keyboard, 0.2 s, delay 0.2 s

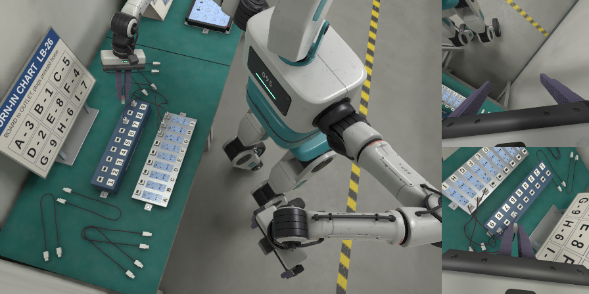R -315 1031 674, -18 92 -34, -92 -28 -28, 12. L 142 923 150, 0 100 0, 50 0 -87, 128. Base. Camera 1183, 2 91 42, 100 -2 0

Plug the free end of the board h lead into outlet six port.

R> a2 f3 s13 i9 q9 j5 x12
